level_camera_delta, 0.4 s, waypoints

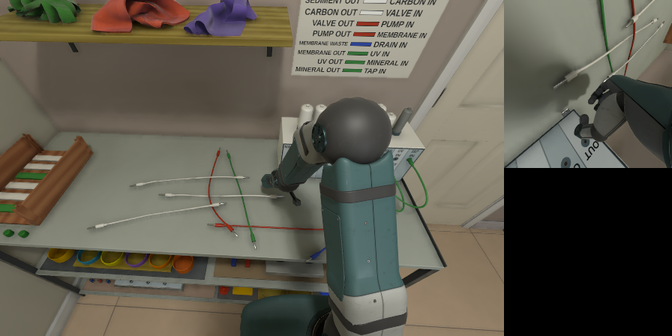R 109 695 569, 48 57 67, -85 48 21, 15, tips 17 26 106, 17 69 108, 6 43 74. Base. Head 2 48. Camera 1559, 0 74 67, 100 0 0

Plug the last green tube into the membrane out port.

R403512544508503522499t499499500i500500500m500500500 B500500501 E499500
